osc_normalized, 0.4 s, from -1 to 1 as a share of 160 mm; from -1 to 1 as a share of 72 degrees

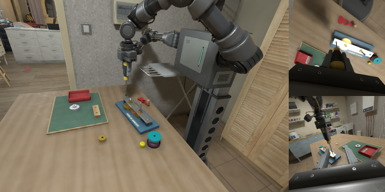R 477 -236 216, 45 89 -4, 89 -45 0, 46. L 510 -20 205, 0 0 -100, -37 93 0, 29. Base. Camera 673 699 462, -32 -82 -47, -94 32 8

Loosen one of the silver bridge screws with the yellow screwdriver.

[0.000, 0.000, 0.000, 0.000, 0.000, 0.000, 0.16, 0.011, 0.002, -0.001, -0.002, -0.002, -0.634, 0.99, 0.000, 0.000, 0.000]
